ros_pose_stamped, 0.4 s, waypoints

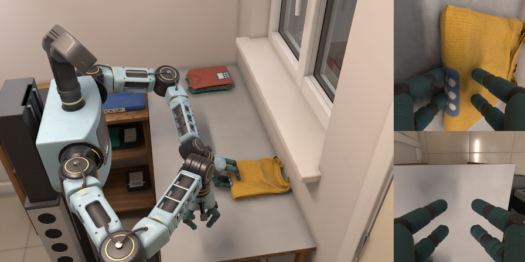R 387 -259 142, 0 0 -100, -100 0 0, 28, tips 18 -22 131, 19 22 131, -19 22 131, -19 -22 131. L 538 -6 31, 64 0 -76, 76 0 64, 29, tips 18 22 131, 19 -23 131, -19 -23 131, -19 23 131. Base. Camera 303 -994 1119, 9 76 -65, 99 -14 -3
right_pose: {position: {x: 0.3870, y: -0.2588, z: 0.1416}, orientation: {x: 0.706, y: -0.708, z: 0.000, w: 0.002}}
right_gripper: {position: 0.0276}
right_thumb: {thumb_x: 0.0184, thumb_y: -0.0217, thumb_z: 0.1308}
right_index: {index_x: 0.0186, index_y: 0.0221, index_z: 0.1308}
right_middle: {middle_x: -0.0186, middle_y: 0.0220, middle_z: 0.1309}
right_ring: {ring_x: -0.0186, ring_y: -0.0218, ring_z: 0.1310}
left_pose: {position: {x: 0.5376, y: -0.0061, z: 0.0312}, orientation: {x: 0.665, y: 0.664, z: 0.245, w: 0.241}}
left_gripper: {position: 0.0290}
left_thumb: {thumb_x: 0.0184, thumb_y: 0.0220, thumb_z: 0.1311}
left_index: {index_x: 0.0186, index_y: -0.0232, index_z: 0.1311}
left_middle: {middle_x: -0.0186, middle_y: -0.0230, middle_z: 0.1312}
left_ring: {ring_x: -0.0186, ring_y: 0.0229, ring_z: 0.1310}
base: {forward: 0.0000, left: 0.0000, turn_left: 0.000}

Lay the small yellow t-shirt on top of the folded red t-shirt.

right_gripper: {position: 0.0277}
right_thumb: {thumb_x: 0.0184, thumb_y: -0.0219, thumb_z: 0.1309}
right_index: {index_x: 0.0186, index_y: 0.0214, index_z: 0.1309}
right_middle: {middle_x: -0.0186, middle_y: 0.0214, middle_z: 0.1307}
right_ring: {ring_x: -0.0186, ring_y: -0.0217, ring_z: 0.1308}
left_pose: {position: {x: 0.5378, y: -0.0058, z: 0.0266}, orientation: {x: 0.667, y: 0.662, z: 0.241, w: 0.244}}
left_gripper: {position: 0.0143}
left_thumb: {thumb_x: 0.0184, thumb_y: 0.0140, thumb_z: 0.1311}
left_index: {index_x: 0.0186, index_y: -0.0154, index_z: 0.1311}
left_middle: {middle_x: -0.0186, middle_y: -0.0152, middle_z: 0.1312}
left_ring: {ring_x: -0.0186, ring_y: 0.0152, ring_z: 0.1310}
base: {forward: 0.0001, left: -0.0002, turn_left: 0.001}
